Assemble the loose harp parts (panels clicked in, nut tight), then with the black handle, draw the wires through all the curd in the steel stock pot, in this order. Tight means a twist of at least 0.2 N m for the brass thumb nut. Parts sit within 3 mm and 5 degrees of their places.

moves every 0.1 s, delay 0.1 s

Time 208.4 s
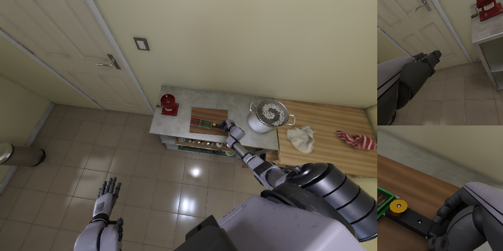C569 R570743342475597506519499598019t515529624i522563625m505563625r488563622l469562609e587649250 L409686221500600500540500408028t555396574i530357597m505350606r480356597l456380589e451629124 E468569

Rt501512497i500493498m500497499r500499500l499500500
Rt500499500i500501500m500501500r500501500
Rl500501500
Ri500501500m500501500r500501500l500502500
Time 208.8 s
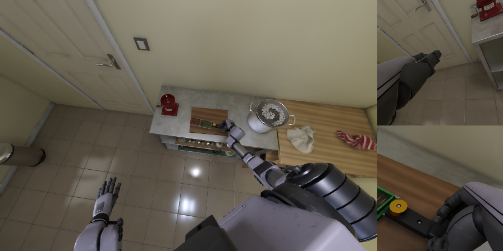C569 R570743342475597506519499598024t515526625i522565626m505565625r488564622l469562609e587649250 L409686221500600500540500408028t555396574i530357597m505350606r480356597l456380589e451629124 E468569

Rt500501500r500501500
Rt500498500i500503500m500503500r500504500l499504500
Rt500494499i501507499m500506499r499507500l499507500
Rt500492500i501509500m500509500r499509500l498510500
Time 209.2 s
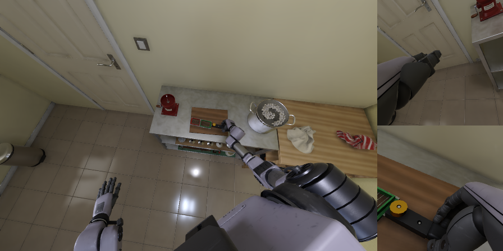C569 R570743342475597506519499598029t515524624i522569625m505568625r487568622l468567609e587649250 L409686221500600500540500408028t555396574i530357597m505350606r480356597l456380589e451629124 E468569

Rt500492500i501510500m500511500r499510500l498511501
Rm500507500
Ri500502500m500503500
hold
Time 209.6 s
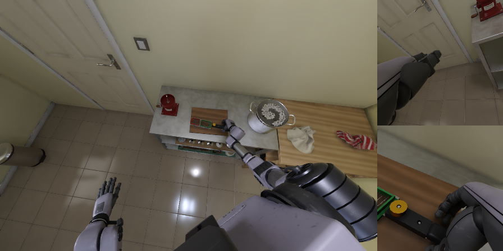C569 R570743342475597506519499598047t514516624i523578625m505578625r486578622l465578610e587649250 L409686221500600500540500408028t555396574i530357597m505350606r480356597l456380589e451629124 E468569

hold
R500499500
R500495500t501500500
R500490500
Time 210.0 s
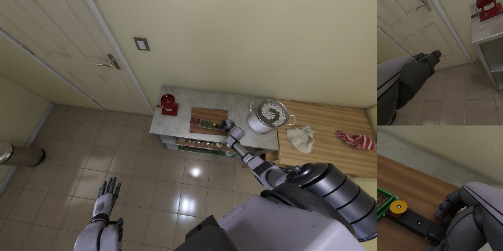C569 R570742342475597506519499598047t515516624i523577625m505578625r486578622l465578610e587649250 L409686221500600500540500408028t555396574i530357597m505350606r480356597l456380589e451629124 E468569

R500481500
R501473498
R505464492
R509461487
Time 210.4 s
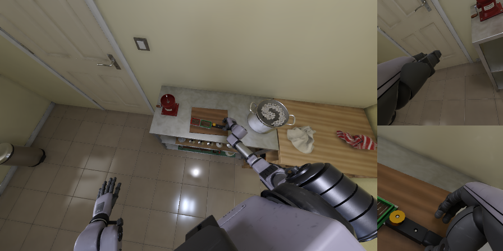C569 R571729340476597506519499598047t515516624i523577625m505578625r486578622l465578610e596647244 L409686221500600500540500408028t555396574i530357597m505350606r480356597l456380589e451629124 E468569

R511461482
R512465480
R511471481
R510476485
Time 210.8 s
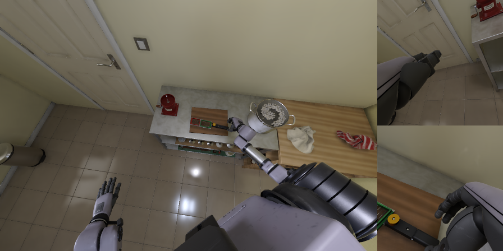C569 R576716333476597506520499598047t515516624i523577625m505578625r486578622l465578610e611638236 L410686221500600500540500408028t555396574i530357597m505350606r480356597l456380589e451629124 E468569

R507482489
R505488492
R502494496
hold
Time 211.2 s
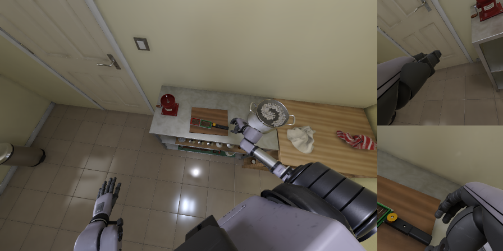C569 R578710329475597506519499598047t515516624i523577625m505578625r486578622l465578610e618633234 L409686221500600500540500408028t555396574i530357597m505350606r480356597l456380589e451629124 E468569

hold
hold
hold
hold
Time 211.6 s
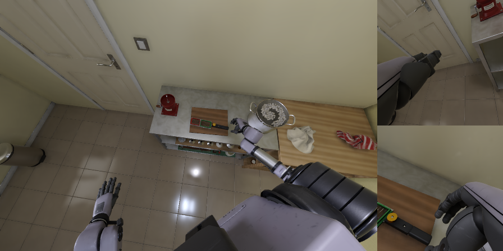C569 R578710329475597506519499598047t515516624i523577625m505578625r486578622l465578610e618633234 L409686221500600500540500408028t555396574i530357597m505350606r480356597l456380589e451629124 E468569

hold
hold
hold
hold
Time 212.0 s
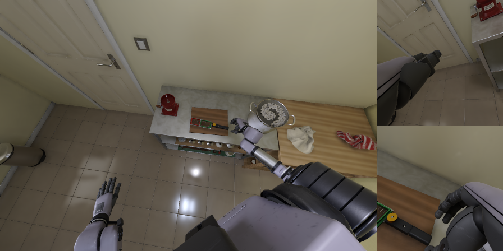C569 R578710329475597506519499598047t515516624i523577625m505578625r486578622l465578610e618633234 L409686221500600500540500408028t555396574i530357597m505350606r480356597l456380589e451629124 E468569

hold
hold
hold
hold
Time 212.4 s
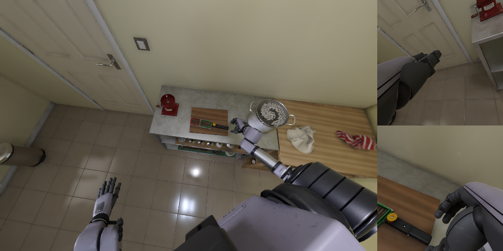C569 R578710329475597506519499598047t515516624i523577625m505578625r486578622l465578610e618633234 L409686221500600500540500408028t555396574i530357597m505350606r480356597l456380589e451629124 E468569

hold
hold
hold
hold
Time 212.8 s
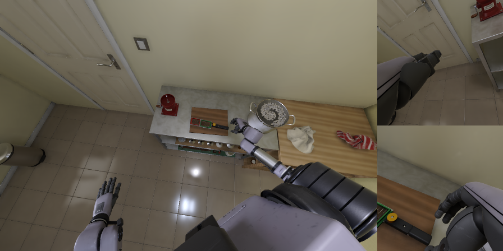C569 R578710329475597506519499598047t515516624i523577625m505578625r486578622l465578610e618633234 L409686221500600500540500408028t555396574i530357597m505350606r480356597l456380589e451629124 E468569

hold
hold
hold
hold
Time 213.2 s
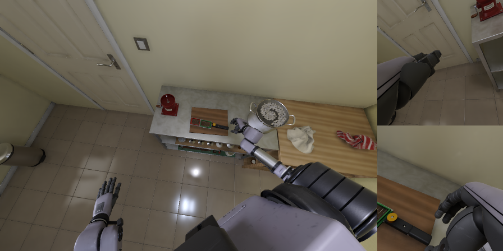C569 R578710329475597506519499598047t515516624i523577625m505578625r486578622l465578610e618633234 L409686221500600500540500408028t555396574i530357597m505350606r480356597l456380589e451629124 E468569

hold
hold
hold
hold
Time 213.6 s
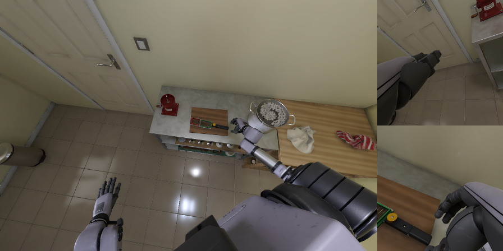C569 R578710329475597506519499598047t515516624i523577625m505578625r486578622l465578610e618633234 L409686221500600500540500408028t555396574i530357597m505350606r480356597l456380589e451629124 E468569

hold
hold
hold
hold
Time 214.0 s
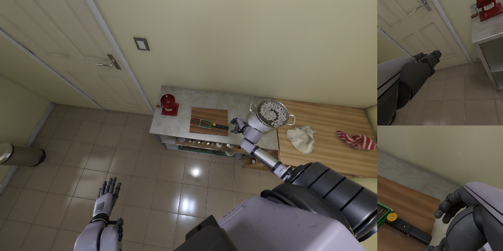C569 R578710329475597506519499598047t515516624i523577625m505578625r486578622l465578610e618633234 L409686221500600500540500408028t555396574i530357597m505350606r480356597l456380589e451629124 E468569

hold
hold
hold
hold
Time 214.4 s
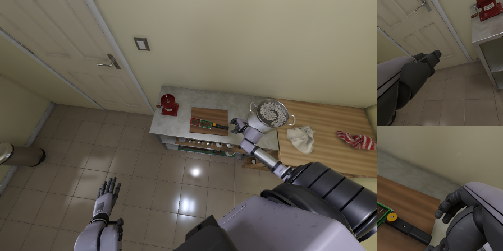C569 R578710329475597506519499598047t515516624i523577625m505578625r486578622l465578610e618633234 L409686221500600500540500408028t555396574i530357597m505350606r480356597l456380589e451629124 E468569

hold
hold
hold
hold
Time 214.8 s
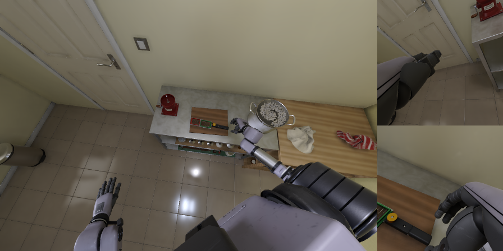C569 R578710329475597506519499598047t515516624i523577625m505578625r486578622l465578610e618633234 L409686221500600500540500408028t555396574i530357597m505350606r480356597l456380589e451629124 E468569

hold
hold
hold
hold
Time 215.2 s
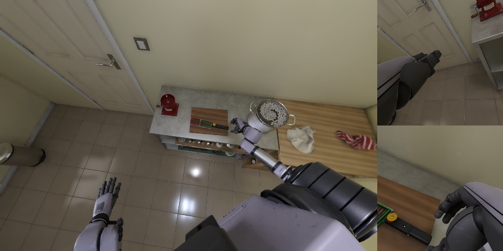C569 R578710329475597506519499598047t515516624i523577625m505578625r486578622l465578610e618633234 L409686221500600500540500408028t555396574i530357597m505350606r480356597l456380589e451629124 E468569

hold
hold
hold
hold
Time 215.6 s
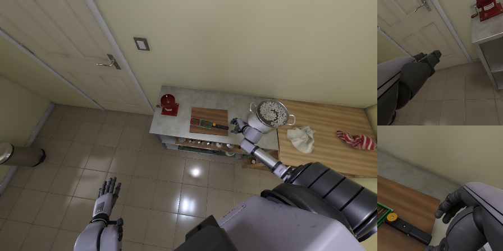C569 R578710329475597506519499598047t515516624i523577625m505578625r486578622l465578610e618633234 L409686221500600500540500408028t555396574i530357597m505350606r480356597l456380589e451629124 E468569

hold
hold
hold
hold
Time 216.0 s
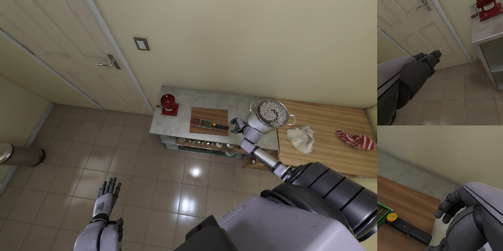C569 R578710329475597506519499598047t515516624i523577625m505578625r486578622l465578610e618633234 L409686221500600500540500408028t555396574i530357597m505350606r480356597l456380589e451629124 E468569

hold
hold
hold
hold
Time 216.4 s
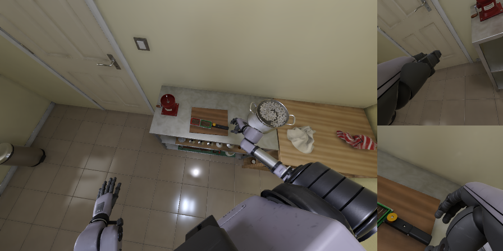C569 R578710329475597506519499598047t515516624i523577625m505578625r486578622l465578610e618633234 L409686221500600500540500408028t555396574i530357597m505350606r480356597l456380589e451629124 E468569

hold
hold
hold
hold
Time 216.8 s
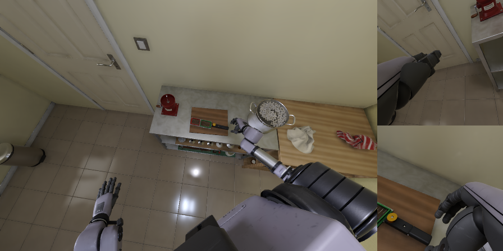C569 R578710329475597506519499598047t515516624i523577625m505578625r486578622l465578610e618633234 L409686221500600500540500408028t555396574i530357597m505350606r480356597l456380589e451629124 E468569

hold
hold
hold
hold
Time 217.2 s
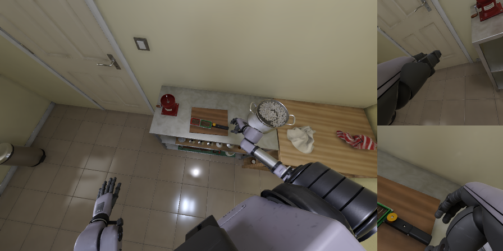C569 R578710329475597506519499598047t515516624i523577625m505578625r486578622l465578610e618633234 L409686221500600500540500408028t555396574i530357597m505350606r480356597l456380589e451629124 E468569

hold
hold
hold
hold
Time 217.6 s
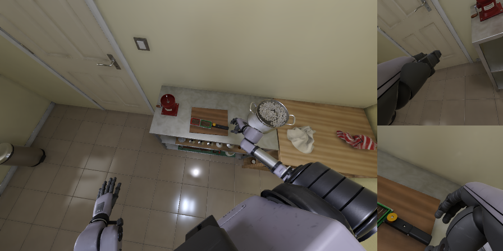C569 R578710329475597506519499598047t515516624i523577625m505578625r486578622l465578610e618633234 L409686221500600500540500408028t555396574i530357597m505350606r480356597l456380589e451629124 E468569

hold
hold
hold
hold
